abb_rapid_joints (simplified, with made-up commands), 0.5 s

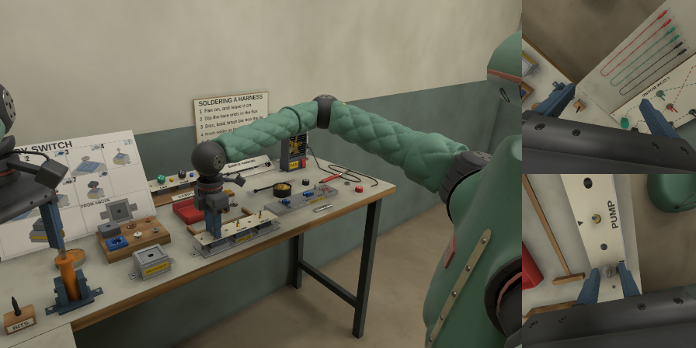R joints 102 45 -101 114 97 -84 12, 705 -156 55, 0 0 -100, -82 57 0, 32. L joints 117 53 -100 101 108 -98 48, 754 313 262, 0 0 -100, 0 100 0, 110. Torso joints 507. Base. Camera 324 563 535, 30 -88 -37, -95 -31 -1
T_ROB_R: MoveAbsJ [102.3,45.3,-101.4,113.7,96.5,-83.9,12.0], v10, fine, tool0;
T_ROB_R: g_MoveTo 31.7;
T_ROB_L: MoveAbsJ [117.5,53.3,-100.4,101.4,107.9,-98.1,47.9], v10, fine, tool0;
T_ROB_L: g_MoveTo 110.0;
Set_torso [506.9];
Set_base [0.0,0.0,0.0];

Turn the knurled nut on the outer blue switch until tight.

T_ROB_R: MoveAbsJ [100.7,45.6,-99.3,113.9,95.6,-85.2,-50.2], v20, fine, tool0;
T_ROB_L: MoveAbsJ [117.6,53.2,-100.4,101.3,108.0,-98.2,47.9], v10, fine, tool0;
Set_torso [505.6];
